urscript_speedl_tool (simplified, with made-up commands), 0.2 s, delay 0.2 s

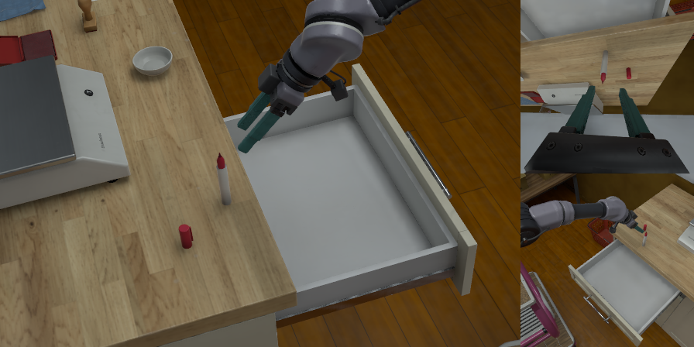R -94 953 1069, -61 79 -2, 3 0 -100, 46. Camera 2034, -5 70 71, 100 7 0

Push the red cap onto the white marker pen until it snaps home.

speedl(in_tool([-0.065, 0.104, 0.114, -0.01, -0.43, 0.01]), a=5)
rq_move(110)
